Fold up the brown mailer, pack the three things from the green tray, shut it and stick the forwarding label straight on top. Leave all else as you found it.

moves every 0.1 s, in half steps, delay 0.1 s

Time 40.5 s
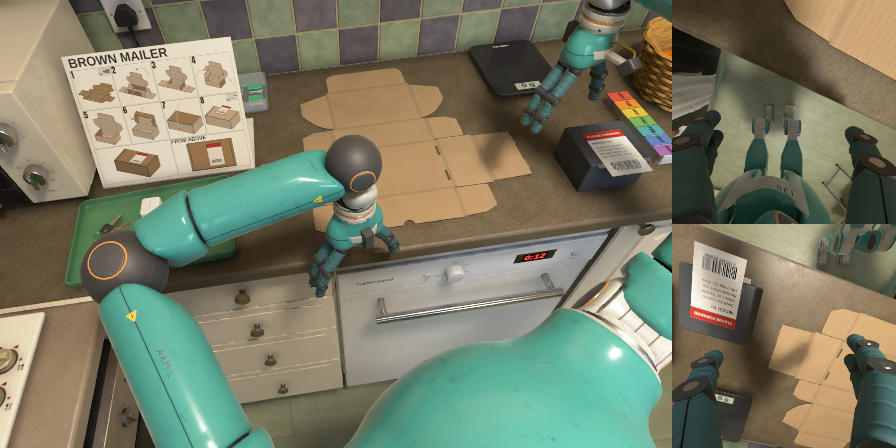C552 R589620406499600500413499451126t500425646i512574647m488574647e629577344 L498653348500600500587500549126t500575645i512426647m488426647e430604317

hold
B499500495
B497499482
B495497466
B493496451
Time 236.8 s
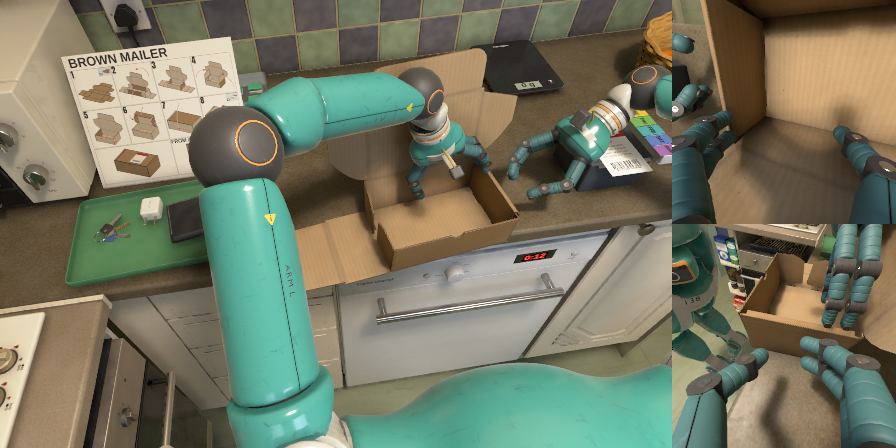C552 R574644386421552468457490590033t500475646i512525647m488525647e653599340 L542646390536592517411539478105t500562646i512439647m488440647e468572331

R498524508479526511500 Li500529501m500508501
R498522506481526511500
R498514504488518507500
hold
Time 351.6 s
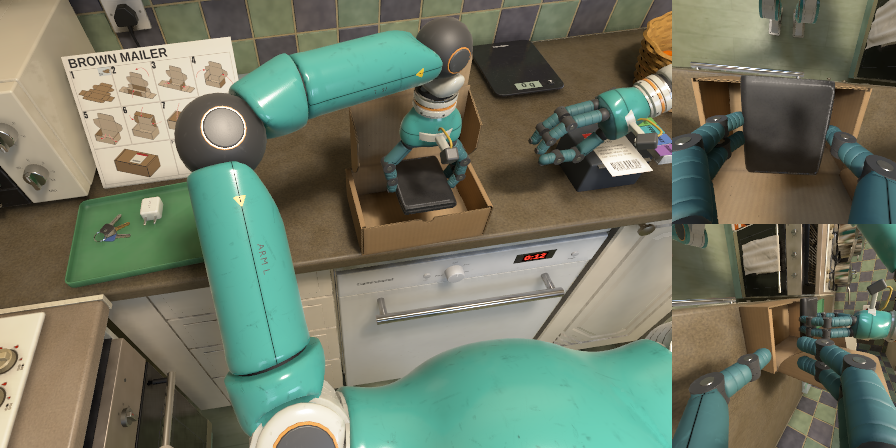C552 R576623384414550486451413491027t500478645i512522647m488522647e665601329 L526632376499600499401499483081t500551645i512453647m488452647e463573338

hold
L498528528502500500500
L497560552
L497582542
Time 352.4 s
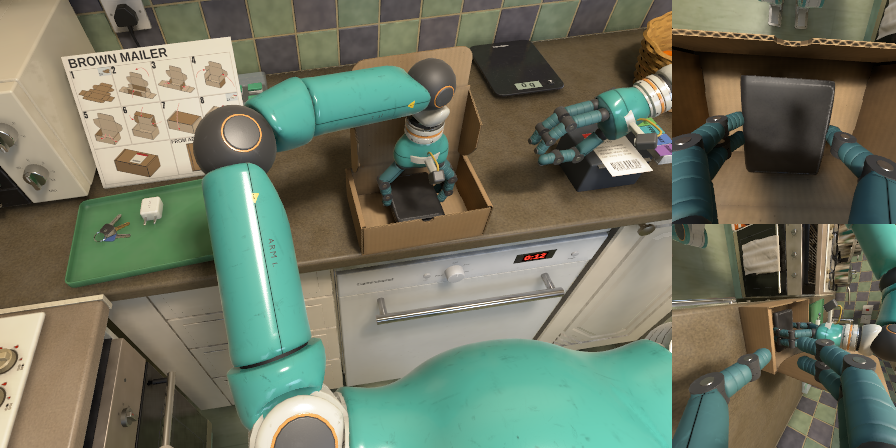C552 R576623384414550486451413491027t500478645i512522647m488522647e665601329 L526653384500600500401500483081t500551645i512453647m488452647e464584345

L500526500
L500514500
hold
hold
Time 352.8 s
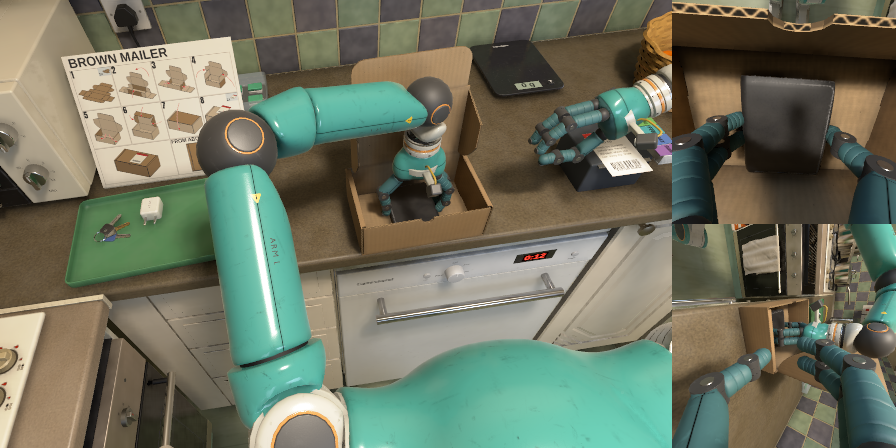C552 R576623384414550486451413491027t500478645i512522647m488522647e665601329 L526658385500600500401500483081t500551645i512453647m488452647e464585346

Lt500474497i500521498m500520498
L500500500t500491500i500507500m500507500
Lt500501500i500499500m500499500
Lt500502500i500498500m500498500
Lt500502500i500497500m500497500
Lt500502500i500497500m500497500
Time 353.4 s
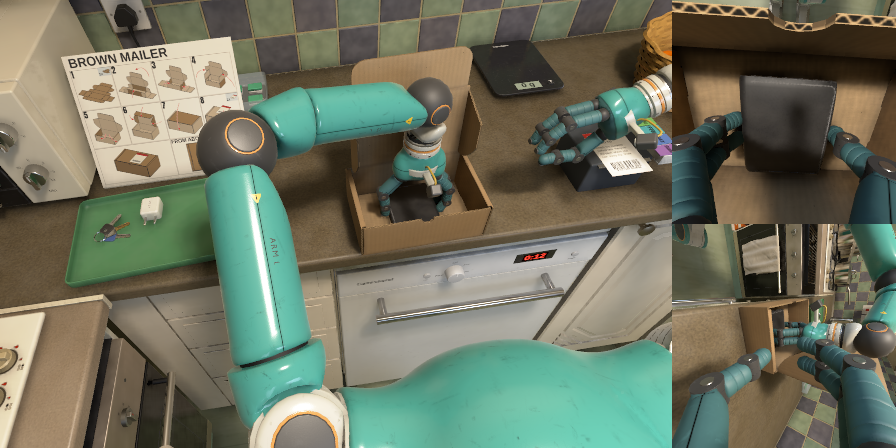C552 R576623384414550486451413491027t500478645i512522647m488522647e665601329 L526658384500600500401500483088t500555645i512450646m488449647e464585346

Li500496500m500496500
hold
Lt500499500m500499500
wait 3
L500496500
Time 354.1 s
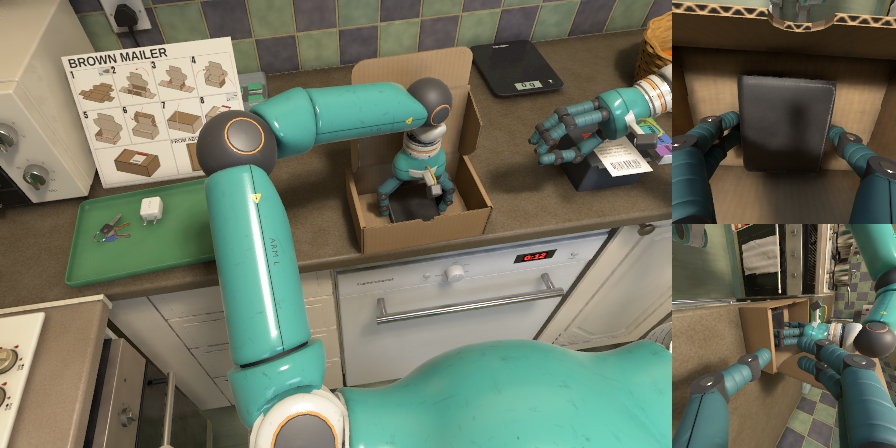C552 R576623384414550486451413491027t500478645i512522647m488522647e665601329 L526658384500600500401500483093t500556645i512446647m488446647e464585346

L500482500
L500468500
L500462500
L500464500
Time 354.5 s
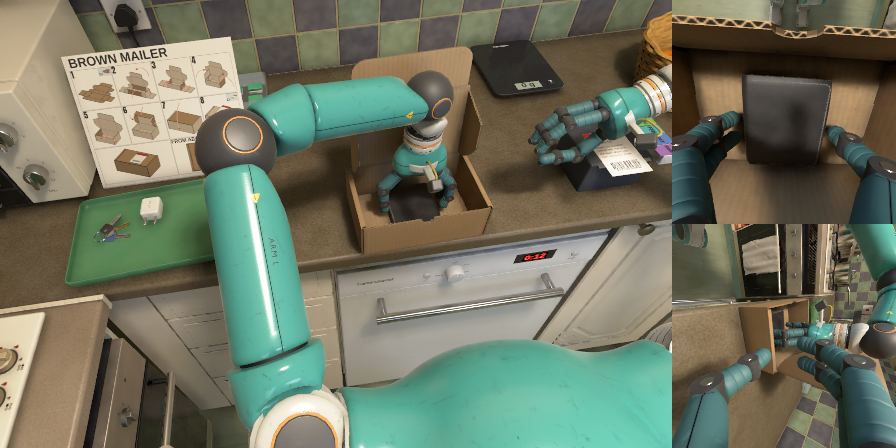C552 R576623384414550486451413491027t500478645i512522647m488522647e665601329 L526653384500600500401500483092t500556645i512446647m488446647e464583345

L500478500
hold
hold
L503460480t500495500i500504500m500504500e501474484
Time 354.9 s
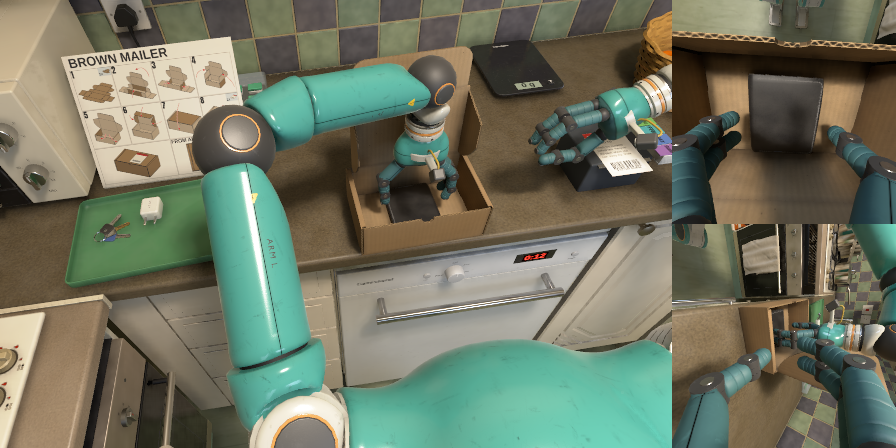C552 R576623384414550486451413491027t500478645i512522647m488522647e665601329 L526649384500600500401500483092t500555645i512446647m488446647e464582344

L504420460t500487500i500512500m500512500
L491416450i500512500m500512500
L469438452i500512500m500512500
L441460457t500496500i500505500m500505500
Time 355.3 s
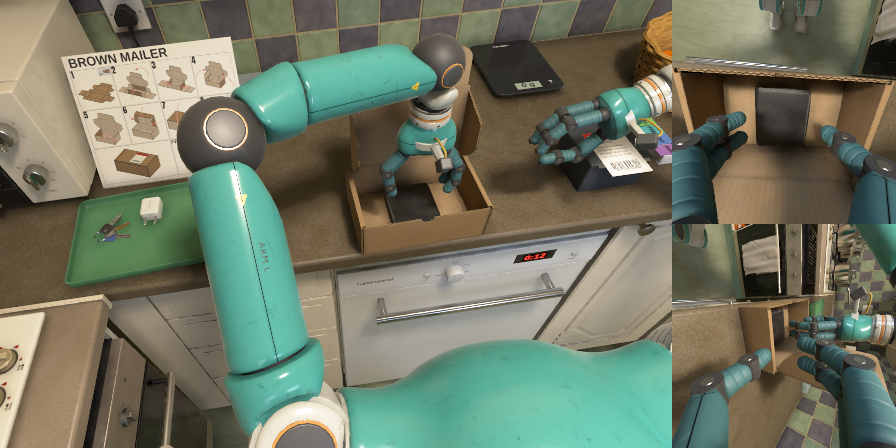C552 R576623384414550486451413491027t500478645i512522647m488522647e666601329 L524635376500600501401500483071t500544645i512456647m488456647e459573336

L419476459t500497500i500505500m500504500
L408488461t500506500i500501500m500501500
L402492466t500495500i500509499m500509499
L401496478t500496500i500501500m500502500
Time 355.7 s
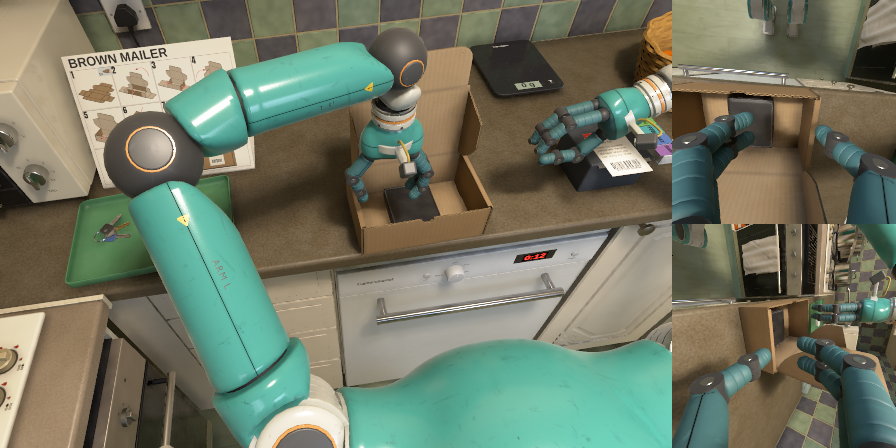C552 R576623384414550486451413491027t500478645i512522647m488522647e666601329 L506630367500600501401500483066t500544645i512461647m488461647e441574326

L399498490498498500500t500488499i500507499m500506499e431518452
L398500504t500499500i500497500m500497500e441522457
L397500516t500501500e450526465
L397504524e458528472
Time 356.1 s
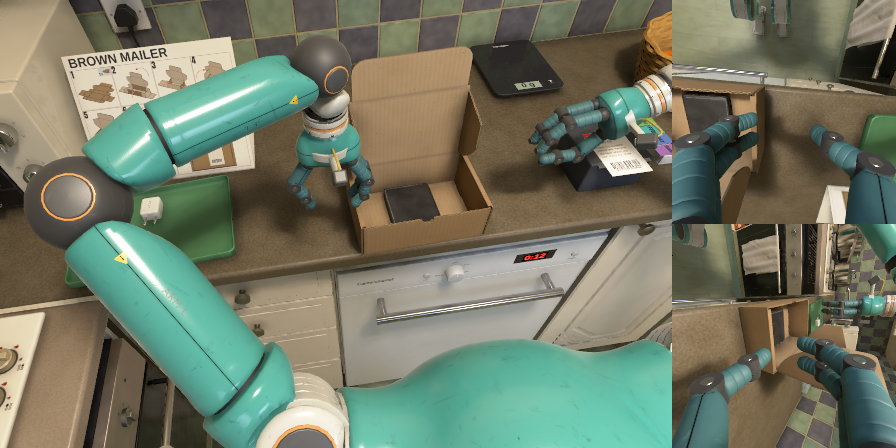C552 R576624384414550486451413491027t500478645i512522647m488522647e666601329 L484630366501600500402501482055t500537645i512465646m488465646e426579316

L395504528e462526472
L395506528
L399504528
L397504528
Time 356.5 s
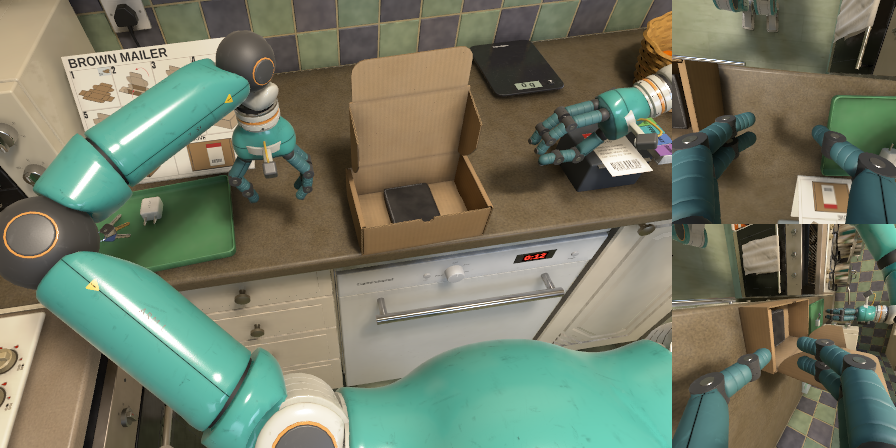C552 R576623384414550486451413491027t500478645i512522647m488522647e666601329 L461630372501600500402501482059t500539645i512462646m488462646e419585310

L397504528
L397504528500498502500
L397504526
L399504526e498506502
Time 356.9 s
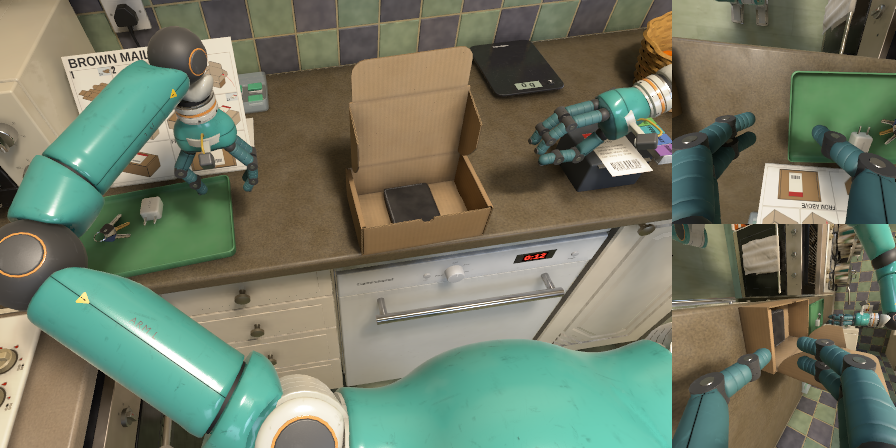C552 R576623384414550486451413491027t500478645i512522647m488522647e666601329 L438631378501600500402500482059t500539645i512462646m488462646e416589309

L397504528
L397502528
L399504528
L400506530
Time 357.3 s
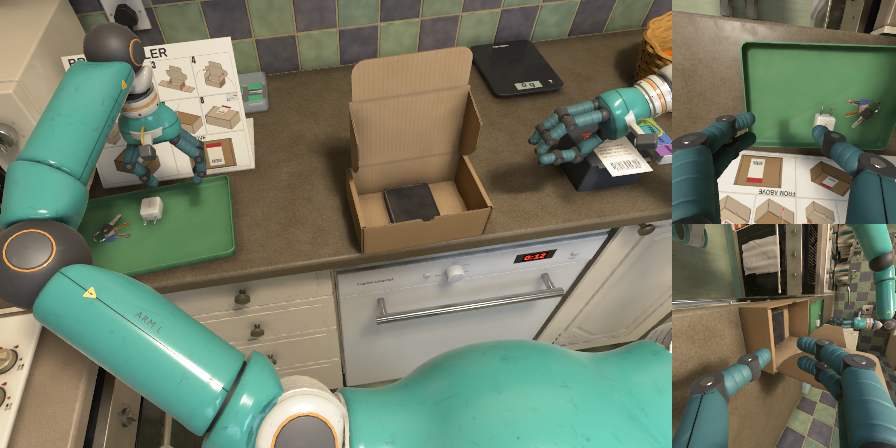C552 R576623384414550486451413491027t500478645i512522647m488522647e666601329 L415632384501600500402501481059t500539645i512462646m488462646e417591313

L405504528
L443502517
hold
hold
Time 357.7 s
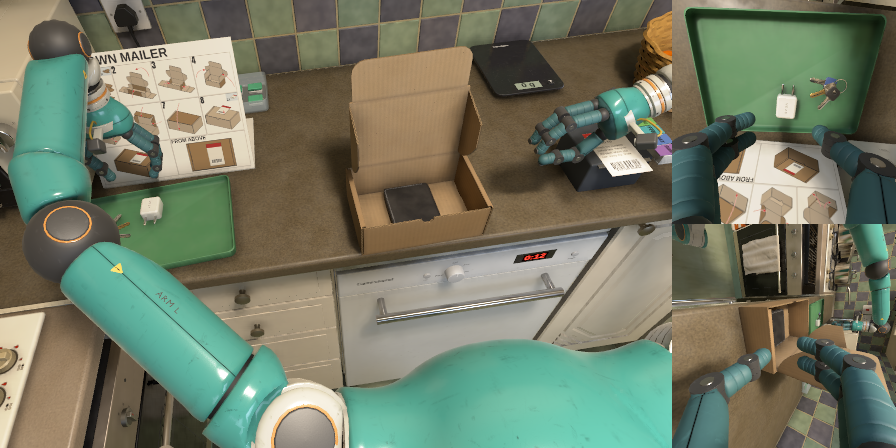C552 R576623384414550486451413491027t500478645i512522647m488522647e665601329 L398633389501600500402501481059t500539645i512462646m488462646e420593320

hold
hold
hold
L498534500500502500500t500498500i500502500m500502500
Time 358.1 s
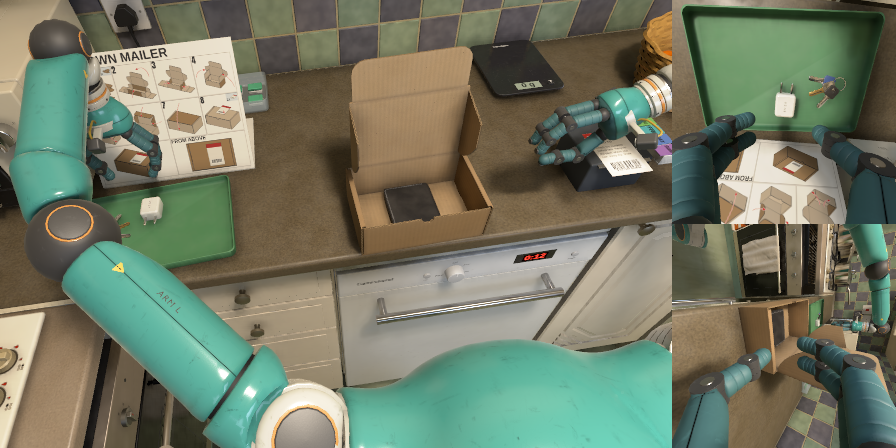C552 R576623384414550486451413491027t500478645i512522647m488522647e665601329 L399633389500600500402500482059t500539645i512462646m488462646e420593320

L496570500500504500500t500492499i500506500m500506500
L494578500500504500500t500497500i500503500m500502500
L496568502500504500500t500501500i500500501
L498552500t500503501e492510494
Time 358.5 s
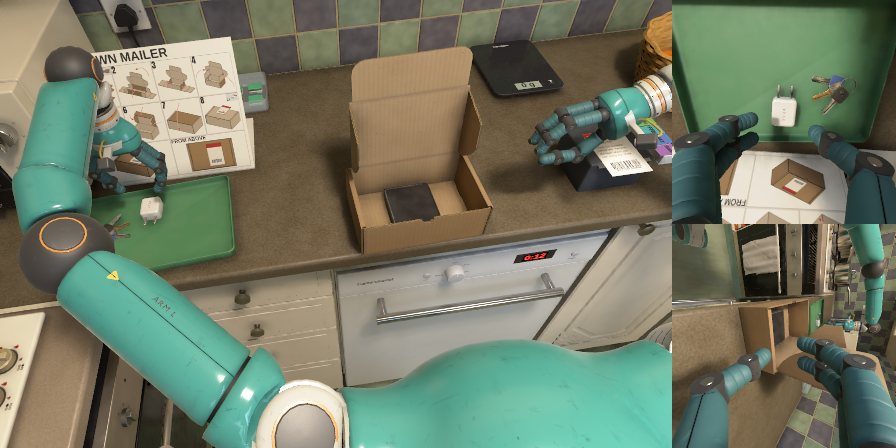C552 R576623384414550486451413491027t500478645i512522647m488522647e665601329 L398646389500600500401500484051t500534645i512466646m488466646e416598317

L500540500i500499500
L500534500
L498532498
L500518500
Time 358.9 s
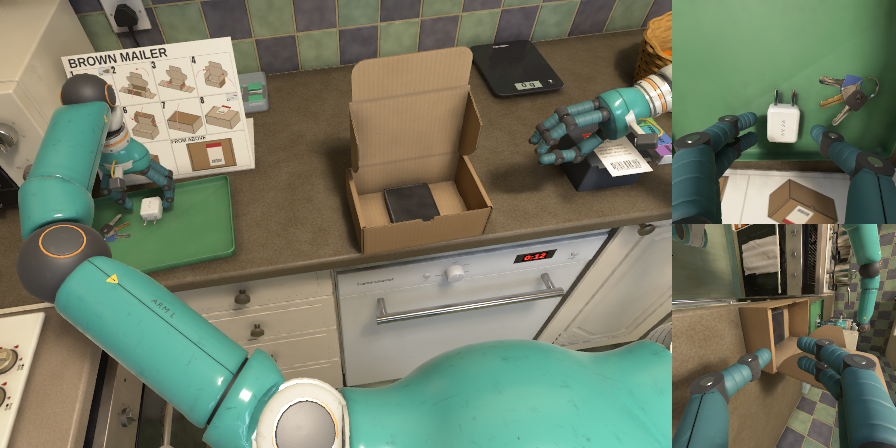C552 R576623384414550486451413491027t500478645i512522647m488522647e666601329 L398656389500600500401500485055t500537646i512464646m488465646e415600317

L500506500
hold
hold
Lt500495500i500505500m500504500
hold
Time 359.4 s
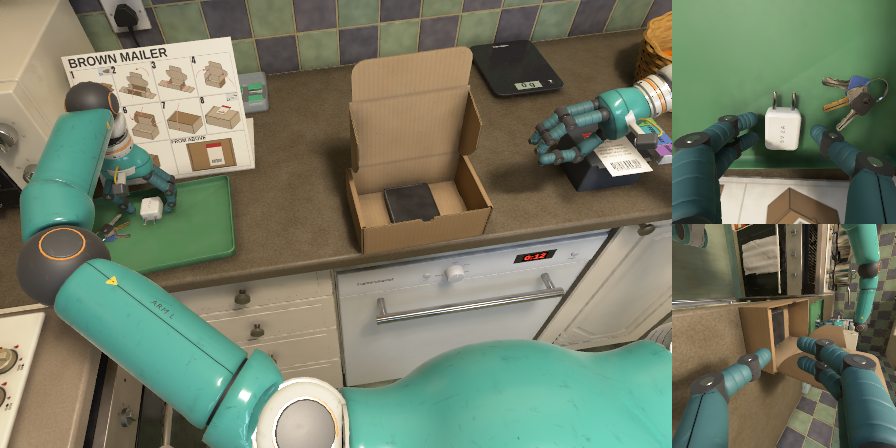C552 R576623384414550486451413491027t500478645i512522647m488522647e665601329 L398657389500600500401500485055t500537646i512464646m488465646e414600317

Lt500495500i500505500m500505500
Lt500495500i500505500m500504500
Lt500495500i500505500m500504500
Lt500494500i500505500m500504500
